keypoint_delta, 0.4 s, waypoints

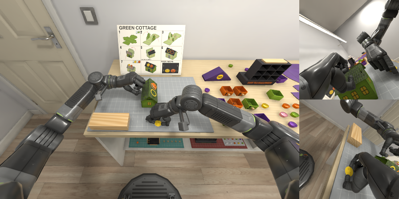R 39 487 265, 0 100 0, -98 1 22, 15, tips 17 25 107, 17 67 108, 7 44 68, -10 40 60, -21 40 55. L -25 387 395, 79 62 -1, -62 79 1, 0, tips 17 -25 107, 20 -35 73, 6 -43 74, -10 -40 66, -22 -39 59. Base. Head 0 45. Camera 493, 0 76 65, 100 0 0

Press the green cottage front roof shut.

R500479499486501504515500498t500502498i501495498m500500496r500501498l500501497 L500500500497503500502496500t500500500i500500500m500500500r500500500l500500500 B500500500 E500500
